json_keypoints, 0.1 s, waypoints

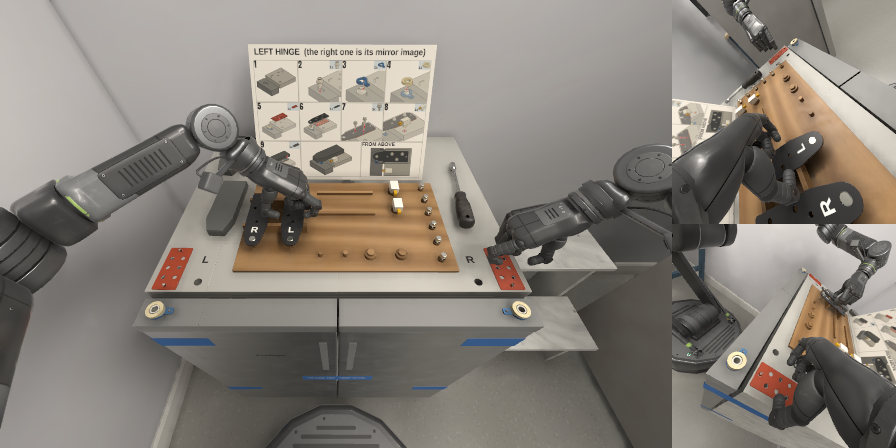R 404 -330 28, -5 1 -100, -1 100 1, 30, tips 16 16 107, 16 78 108, 6 44 74, -10 41 66, -21 39 59. L 507 91 42, -1 0 -100, 0 100 0, 30, tips 16 -16 107, 16 -78 108, 6 -44 74, -10 -40 66, -21 -39 59. Base. Head 0 43. Camera 130 -1 464, 65 0 -76, 0 -100 0
{"right": {"points": [409.0, -331.4, 148.4, 403.8, -355.3, 28.2, 403.3, -305.2, 28.7], "thumb": [15.9, 15.6, 107.0], "index": [16.3, 77.7, 107.8], "middle": [6.2, 43.6, 74.2], "ring": [-9.6, 40.5, 66.0], "little": [-21.2, 38.9, 59.5]}, "left": {"points": [507.5, 91.1, 161.9, 506.8, 116.0, 41.9, 506.7, 66.2, 41.9], "thumb": [16.2, -16.0, 107.0], "index": [15.9, -77.8, 107.8], "middle": [6.5, -43.8, 74.2], "ring": [-9.9, -40.3, 65.6], "little": [-21.2, -39.4, 59.5]}, "base": [0.0, 0.0, 0.000], "head": [0.001, 0.751]}

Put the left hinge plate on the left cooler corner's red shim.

{"right": {"points": [407.6, -331.3, 148.4, 403.7, -355.2, 28.2, 403.7, -304.9, 28.7], "thumb": [15.8, 15.0, 107.6], "index": [16.3, 77.8, 107.8], "middle": [6.3, 43.7, 73.5], "ring": [-9.6, 40.6, 66.2], "little": [-21.0, 38.8, 59.4]}, "left": {"points": [508.4, 91.2, 160.9, 507.7, 116.5, 40.9, 507.6, 66.1, 40.8], "thumb": [16.1, -15.4, 107.6], "index": [15.5, -77.9, 107.8], "middle": [6.5, -43.8, 74.3], "little": [-21.6, -39.5, 59.0]}, "base": [-0.3, 0.1, 0.000]}
